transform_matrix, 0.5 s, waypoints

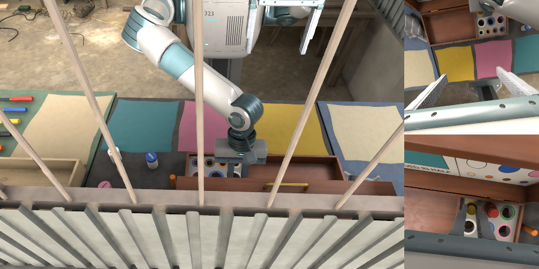R 751 33 74, 21 0 -98, 0 -100 0, 22. L 509 120 375, 0 0 -100, 0 -100 0, 128. Base. Camera 1144 -45 784, -64 -3 -77, -3 100 -1
right matrix: 0.978 -0.005 0.210 0.751 -0.005 -1.000 0.001 0.033 0.210 -0.002 -0.978 0.074; gripper: 0.022
left matrix: 1.000 0.001 -0.001 0.509 0.001 -1.000 -0.001 0.120 -0.001 0.001 -1.000 0.375; gripper: 0.128
base: 0.000 0.000 0.000

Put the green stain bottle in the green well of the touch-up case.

right matrix: 0.977 -0.009 0.211 0.751 -0.008 -1.000 -0.004 0.033 0.211 0.002 -0.978 0.082; gripper: 0.035
left matrix: 1.000 0.001 0.001 0.509 0.001 -1.000 0.001 0.120 0.001 -0.001 -1.000 0.375
